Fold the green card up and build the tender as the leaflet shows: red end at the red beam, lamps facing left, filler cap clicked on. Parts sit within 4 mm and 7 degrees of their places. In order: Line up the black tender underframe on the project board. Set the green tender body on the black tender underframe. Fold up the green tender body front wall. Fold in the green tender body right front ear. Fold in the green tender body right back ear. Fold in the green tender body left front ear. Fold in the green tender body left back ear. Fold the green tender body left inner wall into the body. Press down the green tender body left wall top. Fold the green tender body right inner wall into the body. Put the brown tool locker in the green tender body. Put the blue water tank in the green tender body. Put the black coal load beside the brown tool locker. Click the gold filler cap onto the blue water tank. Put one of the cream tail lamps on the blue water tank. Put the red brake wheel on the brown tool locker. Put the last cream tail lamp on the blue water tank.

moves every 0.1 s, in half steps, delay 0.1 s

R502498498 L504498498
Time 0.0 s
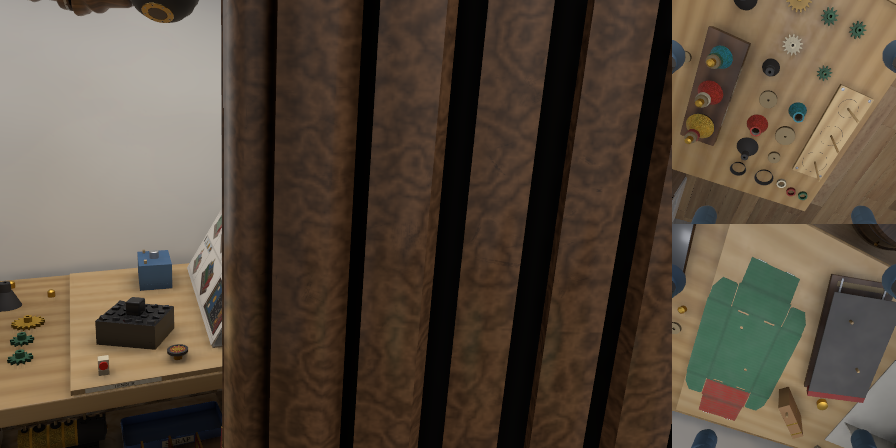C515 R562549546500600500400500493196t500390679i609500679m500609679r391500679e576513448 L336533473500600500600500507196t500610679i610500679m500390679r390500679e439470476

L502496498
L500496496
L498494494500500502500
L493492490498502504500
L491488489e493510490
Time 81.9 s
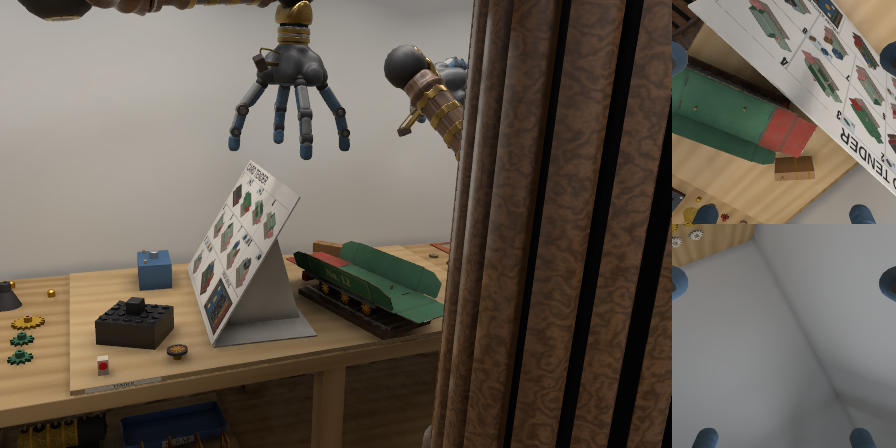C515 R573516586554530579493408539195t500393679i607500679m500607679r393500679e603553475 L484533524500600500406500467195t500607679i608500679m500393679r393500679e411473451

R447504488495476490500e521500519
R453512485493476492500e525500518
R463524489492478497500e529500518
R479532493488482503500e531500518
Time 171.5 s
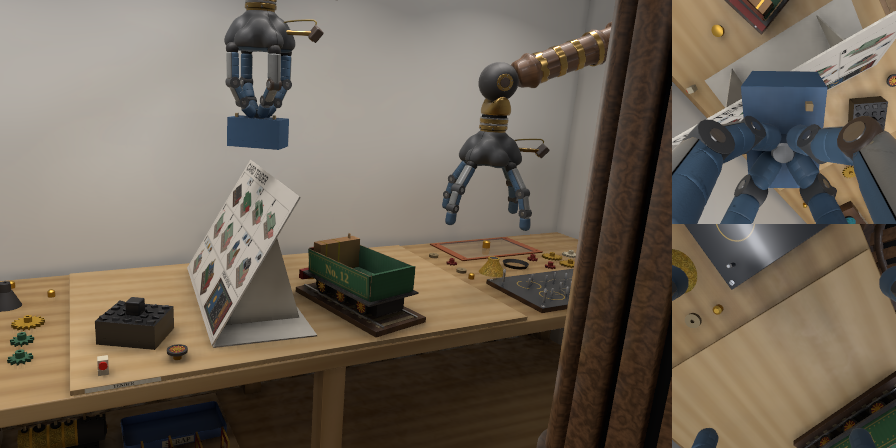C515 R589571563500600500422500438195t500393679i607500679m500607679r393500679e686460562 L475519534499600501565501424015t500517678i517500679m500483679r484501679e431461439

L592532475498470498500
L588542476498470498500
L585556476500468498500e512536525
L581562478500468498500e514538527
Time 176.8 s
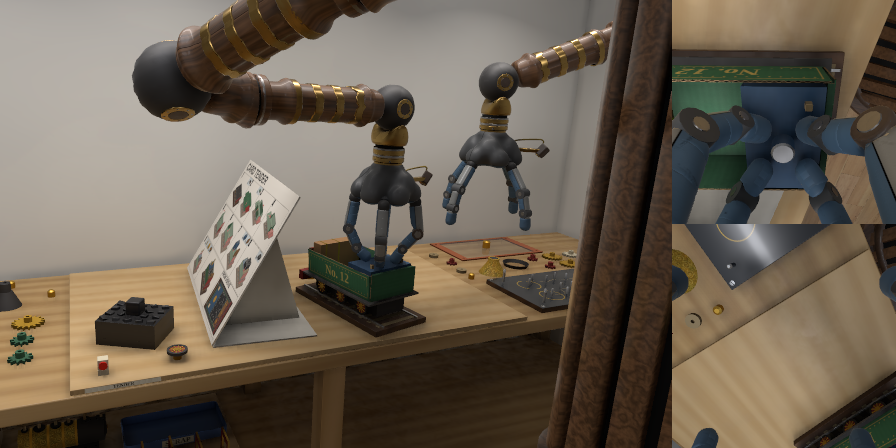C515 R589571563500600500422500438195t500393679i607500679m500607679r393500679e685460562 L530584518499600500599501489036t500528679i528500679m500472679r472500679e449505454

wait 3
L500476498
L498450496500502500500t500503500i503500500m500497500r497500500
L490426495500510500500t500504500i504500500m500496500e482456507
L481412491500520500500r497500500e474440504
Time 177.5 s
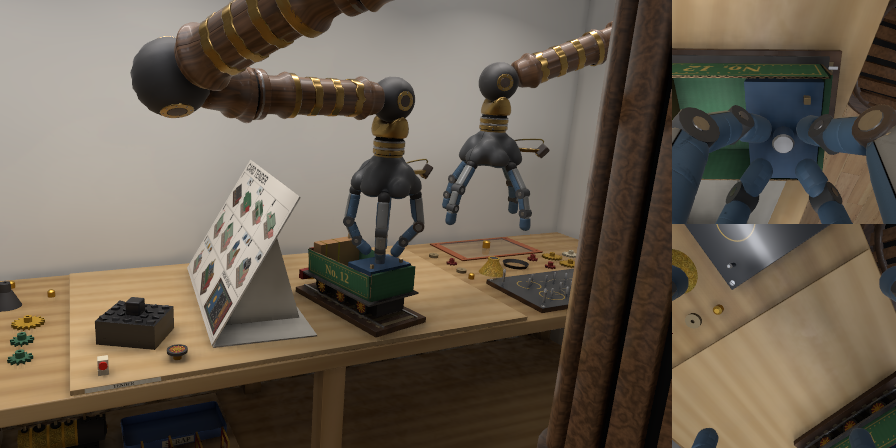C515 R589571563500600500422500438195t500393679i607500679m500607679r393500679e685460562 L529575518499600501599501486041t500530679i530500679m500470679r470500679e446500455

L473402490500526500500e470432496
L467398486498530500500e469430490
L459404485498532500500e469432480
L453416483498532500500e470440470
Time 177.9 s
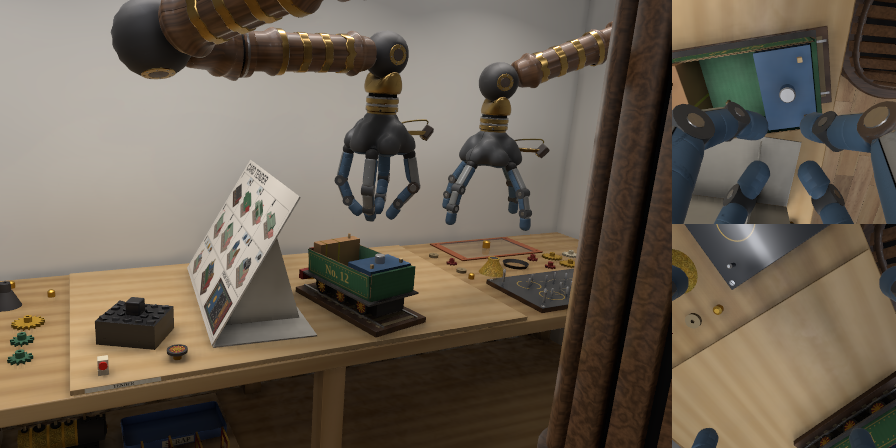C515 R589571563500600500422500438195t500393679i607500679m500607679r393500679e685460562 L523556516499600501595501468044t500532679i532500679m500468679r469500679e439485452

L440432480498532500500e469446456
L428448475498532500500
L416468470498532500500
L405484467498532500500
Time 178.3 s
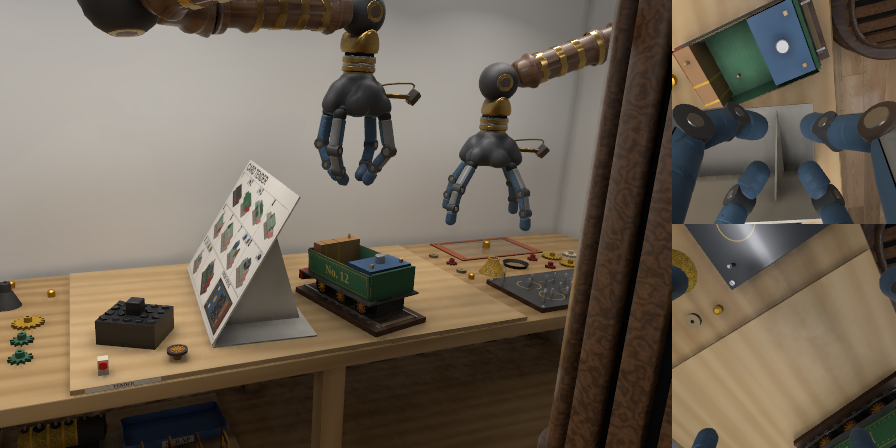C515 R589571563500600500422500438195t500393679i607500679m500607679r393500679e685460562 L507542511500600500582501443044t500532679i532500679m500468679r469500679e432476438

L399494465500530500500e475480404
L397500465500530500500e481482405
L399510465498532502500e486486411
L403518467498532502500e492492422
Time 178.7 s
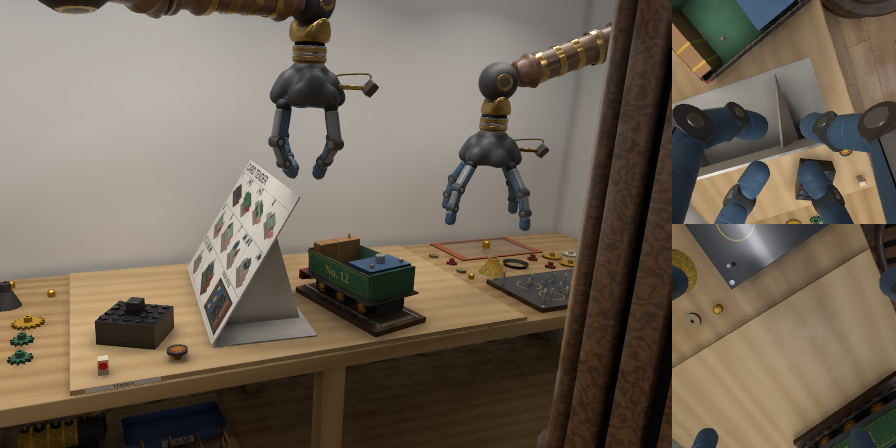C515 R589571563500600500422500438195t500393679i607500679m500607679r393500679e685460562 L484542504500600500566500425044t500532679i532500679m500468679r469500679e427472416

L408528469500532500500e497496424
L410538470500532500500
L412548470500532502500
L416556470500530502500
